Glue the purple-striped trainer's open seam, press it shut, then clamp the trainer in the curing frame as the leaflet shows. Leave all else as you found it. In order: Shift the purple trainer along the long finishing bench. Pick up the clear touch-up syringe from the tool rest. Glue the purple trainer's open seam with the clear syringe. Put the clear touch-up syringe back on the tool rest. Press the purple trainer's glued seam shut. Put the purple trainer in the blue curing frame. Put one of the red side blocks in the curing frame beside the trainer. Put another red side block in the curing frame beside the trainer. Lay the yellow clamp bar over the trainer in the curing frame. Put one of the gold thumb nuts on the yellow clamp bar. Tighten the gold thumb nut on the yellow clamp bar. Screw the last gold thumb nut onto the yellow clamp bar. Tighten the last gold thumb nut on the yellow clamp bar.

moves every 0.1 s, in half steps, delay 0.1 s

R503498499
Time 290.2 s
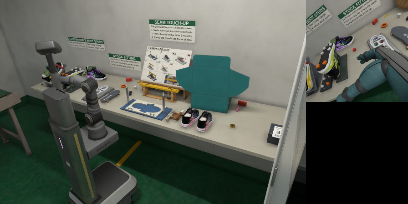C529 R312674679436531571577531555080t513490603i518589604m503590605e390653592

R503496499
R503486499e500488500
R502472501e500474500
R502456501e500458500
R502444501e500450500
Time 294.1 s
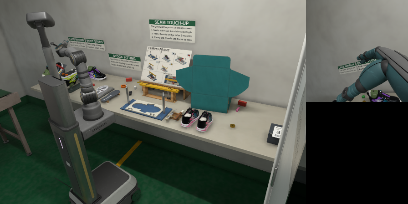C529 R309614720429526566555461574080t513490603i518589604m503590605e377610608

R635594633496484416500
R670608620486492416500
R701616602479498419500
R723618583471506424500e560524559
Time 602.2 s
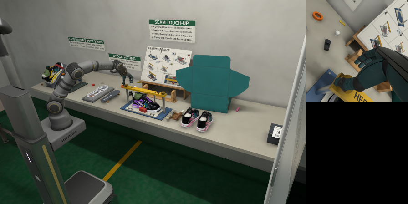C529 R443685663500600499553501585055t528506604i518574605m504574605e374625589

R476500511t478507499
R481500528t484507497
R493500536
R509500537t496506499
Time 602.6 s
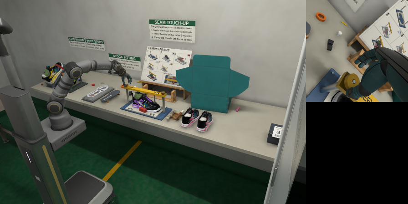C529 R439685664500600499553501585057t501504603i518574605m504574605e371623588

R524498533t499509500
R534498525t502513501
R542498513t505518501
R537498503t508523501
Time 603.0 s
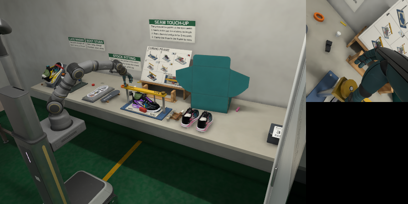C529 R441685666500600498553501585067t499494602i518574605m504574605e374626591

R520500487t514521502
R504500472t513513501
R490500465t512505501
R478500471t512499501
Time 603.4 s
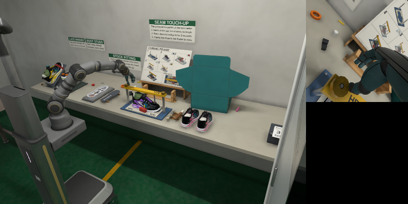C529 R446685664500600499552501585042t506519603i518574605m504574605e376628591

R466500482t511494501
R464500496t512490502
R469500503t513488501
Rt514492501
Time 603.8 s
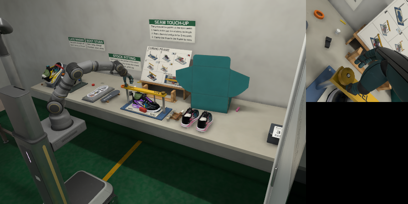C529 R442685661501600499552501585050t510510604i518574605m504574605e373624588

Rt509496500
Rt499497500
Rt493499500
Rt492500500
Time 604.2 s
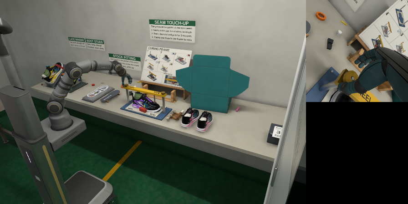C529 R441685662500600499552501585056t520505604i518574605m504574605e371623588

hold
R499500497t497500500
R497502493
R492504487
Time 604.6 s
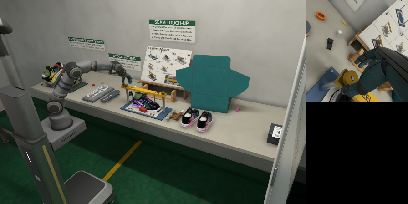C529 R441685662500600499552501585056t513505604i518574605m504574605e371623588

R487500480
R485498476
hold
hold
